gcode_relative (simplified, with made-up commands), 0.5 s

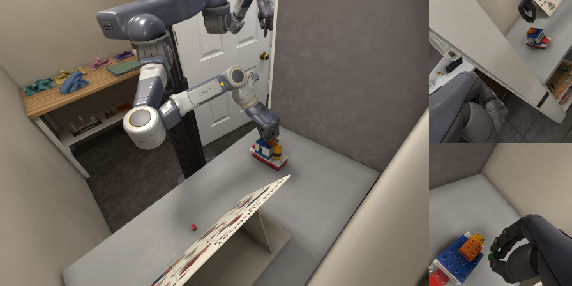R 473 -167 157, 0 0 -100, 100 -3 0, 6, tips 15 34 124, 25 56 126, 6 54 125, -10 42 56, -22 42 51. L 282 301 349, 1 0 -100, -77 64 0, 0, tips 21 -44 80, 17 -48 125, 6 -43 75, -10 -41 66, -23 -38 59. Base. Camera 649 -700 651, -45 58 -67, 85 51 -13

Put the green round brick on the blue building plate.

T1 G91 G1 X-15.3 Y37.6 Z6.2 A-0.1 B0.1 C20.0 S0.0
